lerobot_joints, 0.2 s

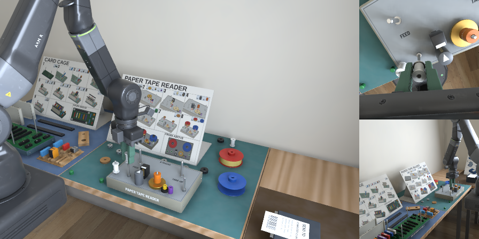R joints 19 44 112 0 24 1, 383 -179 860, 0 0 -100, -34 -94 0, 21. Torso joints 510. Base. Camera -280 -650 1389, 82 37 -43, 42 -91 4
{"j1.pos": 18.7, "j2.pos": 44.1, "j3.pos": 112.2, "j4.pos": -0.1, "j5.pos": 23.7, "j6.pos": 1.5, "grip.pos": 19, "t1.pos": 510.0, "forward.pos": 0.0, "left.pos": 0.0, "turn_left.pos": 0.0}

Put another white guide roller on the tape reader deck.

{"j1.pos": 18.8, "j2.pos": 44.7, "j3.pos": 112.0, "j4.pos": -0.1, "j5.pos": 23.4, "j6.pos": 0.9, "grip.pos": 0, "t1.pos": 509.9, "forward.pos": 0.1, "left.pos": -0.1, "turn_left.pos": 0.0}
